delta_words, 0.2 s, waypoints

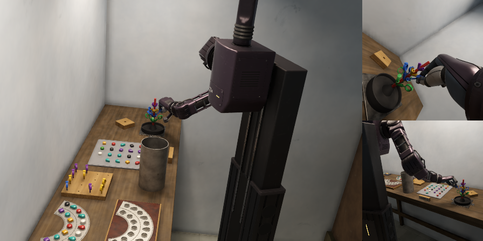R -21 759 1807, -20 75 63, -56 -62 55, 0, tips 13 34 105, 14 44 106, 6 36 57, -9 35 51, -18 34 46. Base. Camera 1740, 4 41 91, 100 -10 0

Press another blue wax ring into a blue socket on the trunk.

R left 4 down 9 away 3 tipaway 0t502507498i500496498m500500500r500499500l500500500 B500500500
